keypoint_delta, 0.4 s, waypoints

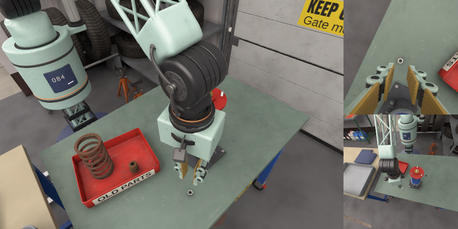R 20 530 286, -1 100 1, -87 -1 49, 30. Camera 665, -4 71 70, 100 6 0

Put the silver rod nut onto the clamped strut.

R499611501501499497502500499
